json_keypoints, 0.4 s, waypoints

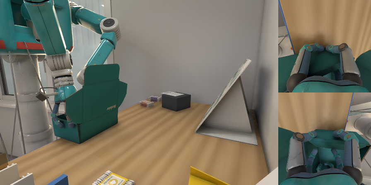R 344 -121 846, 19 -7 -98, -54 82 -16, 60, tips 0 -37 123, 37 0 123, 0 37 123, -39 0 124. L 394 60 797, 45 12 -89, 73 53 44, 16, tips 0 14 119, 12 0 119, 0 -15 119, -14 0 120. Base. Camera 747 -558 1057, -33 92 -20, 94 33 -2
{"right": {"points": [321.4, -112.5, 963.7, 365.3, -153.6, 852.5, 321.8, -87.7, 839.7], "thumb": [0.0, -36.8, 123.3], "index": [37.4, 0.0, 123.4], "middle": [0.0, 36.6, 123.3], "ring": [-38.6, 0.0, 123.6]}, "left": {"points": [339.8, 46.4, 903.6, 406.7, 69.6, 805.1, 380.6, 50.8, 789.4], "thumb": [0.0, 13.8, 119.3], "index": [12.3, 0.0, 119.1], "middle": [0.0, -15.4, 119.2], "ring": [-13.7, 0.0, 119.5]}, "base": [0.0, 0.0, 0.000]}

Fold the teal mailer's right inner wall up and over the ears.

{"right": {"points": [312.7, -111.9, 946.2, 365.6, -154.5, 841.2, 328.9, -97.1, 823.1], "thumb": [0.0, -34.7, 122.9], "index": [28.2, 0.0, 123.5], "middle": [0.0, 29.9, 123.5], "ring": [-27.8, 0.0, 123.7]}, "left": {"points": [338.9, 48.0, 898.8, 401.2, 66.7, 797.4, 386.0, 55.8, 788.2], "thumb": [0.0, 3.9, 113.4], "index": [2.4, 6.0, 113.3], "middle": [2.0, -12.7, 118.7], "ring": [-5.7, 6.0, 116.0]}, "base": [0.1, 0.0, 0.000]}
